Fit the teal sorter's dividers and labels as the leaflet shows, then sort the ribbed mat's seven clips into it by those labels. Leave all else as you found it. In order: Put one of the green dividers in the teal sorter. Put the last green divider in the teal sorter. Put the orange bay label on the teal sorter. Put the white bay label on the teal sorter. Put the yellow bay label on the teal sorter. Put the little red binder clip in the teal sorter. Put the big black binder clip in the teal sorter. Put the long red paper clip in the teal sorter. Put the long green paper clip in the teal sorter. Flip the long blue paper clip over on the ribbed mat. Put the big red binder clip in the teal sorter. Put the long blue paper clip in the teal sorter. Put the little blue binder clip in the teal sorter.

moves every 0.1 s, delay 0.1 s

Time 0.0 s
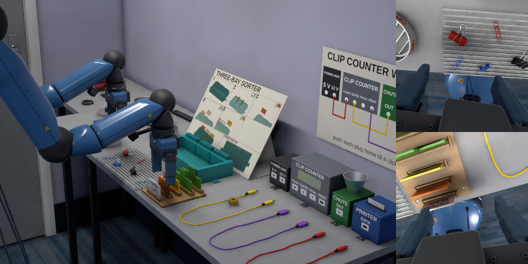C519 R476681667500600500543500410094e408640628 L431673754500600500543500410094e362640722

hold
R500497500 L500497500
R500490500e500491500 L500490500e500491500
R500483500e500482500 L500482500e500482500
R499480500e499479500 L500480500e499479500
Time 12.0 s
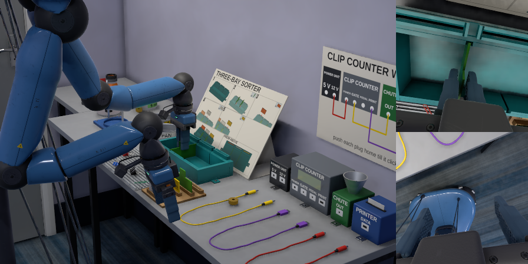C519 R483672597520598507536500407094e396632573 L488686751500600500552500415014e423629705

L500478481500519500506
L500489466500528500500
L501495452500535500500
L501498446500538501500
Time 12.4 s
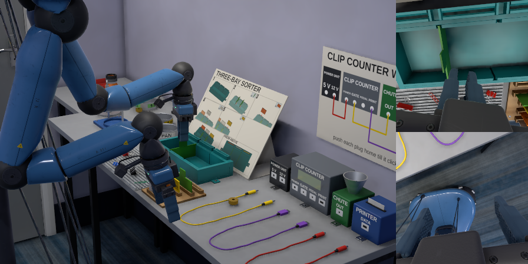C519 R483672597520598507536500407094e396632573 L488680737500600500514500401014e419632698

L501498445500539501500
L501499445499539500500
L501499445499539500500
L501498445499539500500
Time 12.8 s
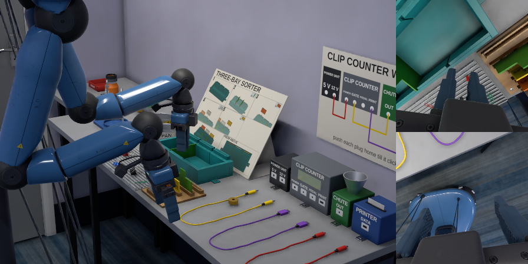C519 R483672596520598507536500407094e396632573 L489679712500600501455501411020e414635689

L501498446499538500500
L500499453499533500500
L501499463500526500500
L501499479500514500500
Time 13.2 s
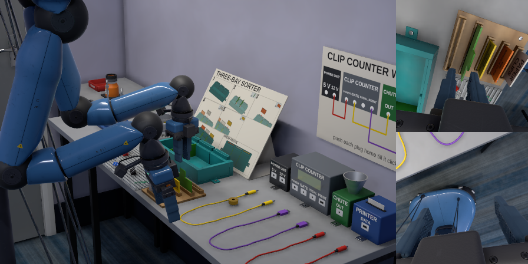C519 R483672596520598507536500407094e396632573 L489679691500600501417501444020e411636684

L500500494499504500500
hold
L500500501
L500503500
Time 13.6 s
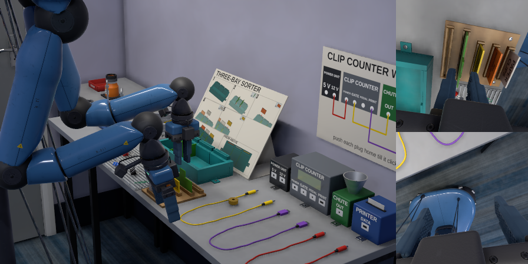C519 R483672597520598507536500407094e396632573 L489679690500600500415500447020e411636684

L500518500
L499534501
L499537502
L499530501
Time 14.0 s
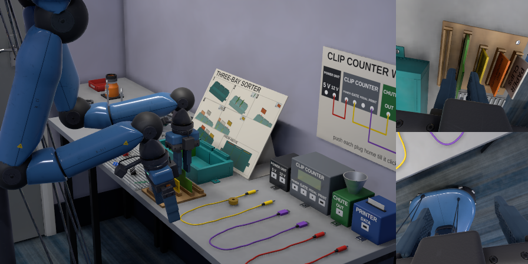C519 R483672596520598507536500407094e396632573 L489691690500600500415500447020e410636684

L500516501
L500504500
hold
L500500499500500500480
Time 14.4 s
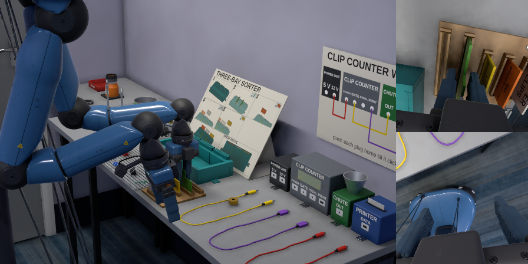C519 R483672596520598507536500407094e396632573 L489695690500600500415500447020e409636684

L500500500
hold
hold
hold
hold
